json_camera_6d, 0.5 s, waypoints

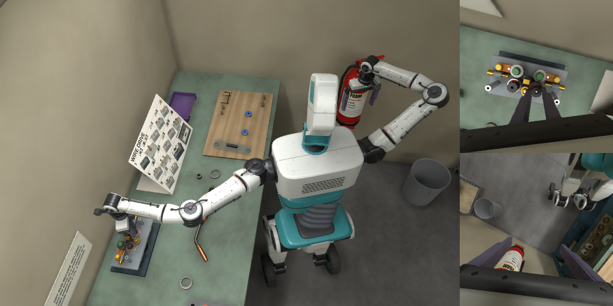R 619 -233 1799, 7 57 82, -98 19 -4, 128. L -421 337 1613, 8 57 82, -19 -80 58, 27. Base. Camera 1600, -7 -57 -82
{"right": {"position": [0.619, -0.233, 1.799], "rotation": [0.179, 0.798, -0.576, -0.981, 0.188, -0.044], "gripper": 0.128}, "left": {"position": [-0.421, 0.337, 1.613], "rotation": [-0.979, 0.200, -0.045, -0.189, -0.795, 0.576], "gripper": 0.027}, "base": [0.000, 0.000, 0.000]}

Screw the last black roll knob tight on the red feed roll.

{"right": {"position": [0.619, -0.233, 1.800], "rotation": [0.179, 0.798, -0.576, -0.981, 0.188, -0.044], "gripper": 0.128}, "left": {"position": [-0.421, 0.336, 1.613], "rotation": [-0.981, 0.187, -0.046, -0.180, -0.798, 0.575], "gripper": 0.042}, "base": [0.000, 0.000, 0.000]}
